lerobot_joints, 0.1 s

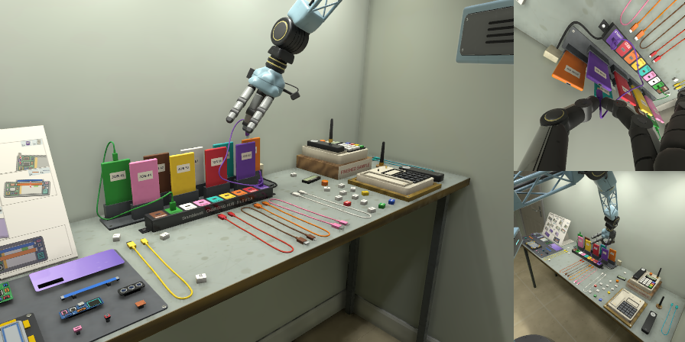R joints -14 63 28 83 -10 22 -130, 736 513 1038, 8 42 -90, -95 30 6, 1, tips 0 -12 175, 30 126 156, 0 12 178, -30 126 155. Torso joints 768. Base. Camera -398 589 1231, 95 -9 -29, -9 -100 0
{"j1.pos": -13.8, "j2.pos": 62.8, "j3.pos": 27.6, "j4.pos": 83.5, "j5.pos": -9.7, "j6.pos": 21.7, "j7.pos": -129.5, "grip.pos": 1, "thumb_x.pos": 0.0, "thumb_y.pos": -11.9, "thumb_z.pos": 175.0, "index_x.pos": 30.3, "index_y.pos": 126.1, "index_z.pos": 155.5, "middle_x.pos": 0.0, "middle_y.pos": 12.4, "middle_z.pos": 178.1, "ring_x.pos": -30.3, "ring_y.pos": 126.3, "ring_z.pos": 155.5, "t1.pos": 768.4, "forward.pos": 0.0, "left.pos": 0.0, "turn_left.pos": 0.0}

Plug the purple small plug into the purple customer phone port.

{"j1.pos": -13.9, "j2.pos": 62.9, "j3.pos": 27.5, "j4.pos": 83.4, "j5.pos": -9.6, "j6.pos": 21.8, "j7.pos": -129.3, "grip.pos": 0, "thumb_x.pos": 0.0, "thumb_y.pos": -7.1, "thumb_z.pos": 172.8, "index_x.pos": 30.3, "index_y.pos": 125.8, "index_z.pos": 155.9, "middle_x.pos": 0.0, "middle_y.pos": 5.0, "middle_z.pos": 175.5, "ring_x.pos": -30.3, "ring_y.pos": 126.9, "ring_z.pos": 154.8, "t1.pos": 768.4, "forward.pos": 0.0, "left.pos": 0.0, "turn_left.pos": 0.0}
